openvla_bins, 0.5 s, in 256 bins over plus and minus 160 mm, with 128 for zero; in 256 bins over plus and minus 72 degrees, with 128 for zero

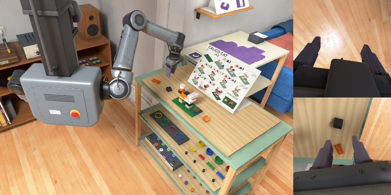R 156 -159 1510, -12 73 68, -64 46 -61, 45. L -523 -2 1828, -3 78 62, 100 7 -5, 94. Base. Camera 1755, 2 -78 -62

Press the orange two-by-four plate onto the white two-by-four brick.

75 116 213 122 124 115 121 128 128 128 128 128 128 255 128 128 128
